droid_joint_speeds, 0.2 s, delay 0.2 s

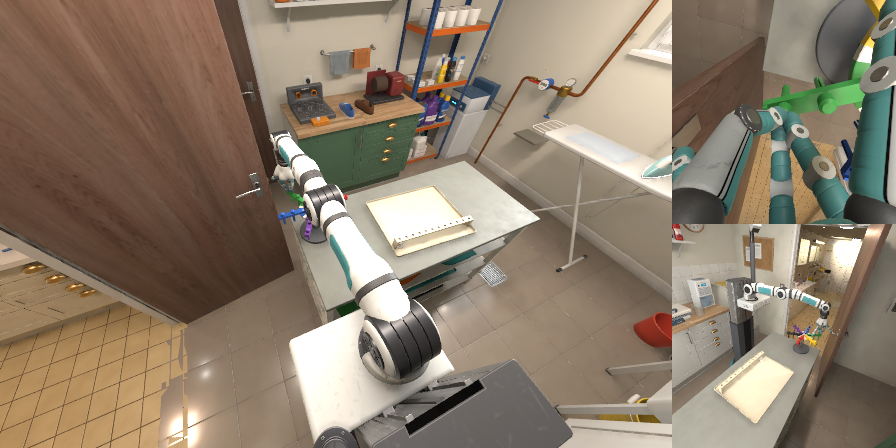R joints -3 79 20 1 79 -137, 829 48 215, 4 1 -100, -77 64 -2, 0, tips 0 -9 147, 105 -34 137, 6 1 149, -7 2 150, -103 -33 138. Torso joints 842. Base. Camera 10 158 933, 58 -25 -78, -39 -92 0

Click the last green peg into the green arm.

[0.00, -0.17, 0.23, 0.00, -0.07, 0.00, 1.00, 0.000, -0.007, 0.002, -0.009, 0.003, 0.012, 0.007, 0.008, 0.006, -0.012, 0.002, 0.004, -0.016, -0.004, -0.008, 0.001, 0.000, 0.000, 0.00]
